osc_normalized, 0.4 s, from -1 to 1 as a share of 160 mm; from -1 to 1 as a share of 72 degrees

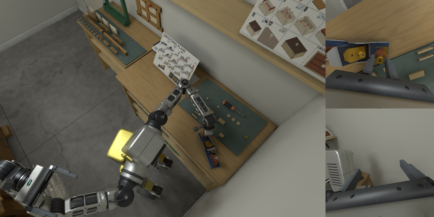R -39 -273 683, 97 6 -24, 8 -99 7, 110. L 337 329 87, 0 0 -100, -44 90 0, 29. Base. Camera 314 -164 1321, -23 41 -88, 93 37 -7

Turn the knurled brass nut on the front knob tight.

[0.000, 0.000, 0.000, 0.000, 0.000, 0.000, -1.00, 0.000, 0.000, 0.000, 0.001, 0.001, 0.657, 0.48, 0.000, 0.000, 0.000]
